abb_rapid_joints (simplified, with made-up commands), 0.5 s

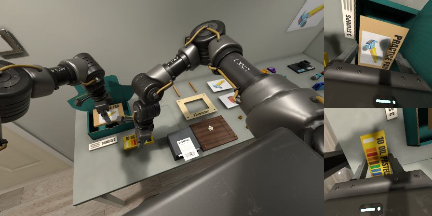R joints 90 18 -113 118 -56 -16 -75, 418 -64 91, 6 24 -97, 99 -17 1, 58. L joints 94 -9 -127 54 -60 24 61, 616 29 98, 0 0 -100, 99 -11 0, 105. Torso joints 760. Base. Head -26 52. Camera 119 -33 669, 56 -27 -78, -44 -90 0
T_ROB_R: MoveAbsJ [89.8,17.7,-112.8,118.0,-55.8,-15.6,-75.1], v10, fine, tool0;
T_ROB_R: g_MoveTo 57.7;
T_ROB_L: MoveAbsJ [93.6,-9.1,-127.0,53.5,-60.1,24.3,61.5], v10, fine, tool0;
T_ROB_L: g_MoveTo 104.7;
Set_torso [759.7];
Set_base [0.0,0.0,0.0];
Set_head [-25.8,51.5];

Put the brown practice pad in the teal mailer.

T_ROB_R: MoveAbsJ [89.8,17.8,-112.8,118.1,-55.8,-15.7,-75.1], v10, fine, tool0;
T_ROB_R: g_MoveTo 53.5;
T_ROB_L: MoveAbsJ [84.6,-12.0,-126.3,41.2,-61.1,21.7,54.0], v150, fine, tool0;
T_ROB_L: g_MoveTo 98.0;
Set_torso [760.5];
